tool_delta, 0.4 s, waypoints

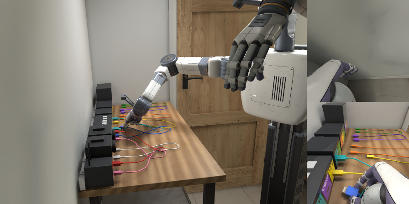R -166 522 1292, -56 82 9, 16 0 99, 6, tips 16 32 125, 15 61 126, 7 44 66, -10 41 58, -22 41 52. L 198 119 546, 0 100 0, 77 0 64, 96, tips 15 12 123, 21 -106 124, 4 -106 125, -13 -107 122, -28 -104 102. Base. Camera 551, -1 29 96, 100 2 0

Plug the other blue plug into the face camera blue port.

R498439449506501490494t500516495i502483494m500501497r499501498l500501498 L499501500
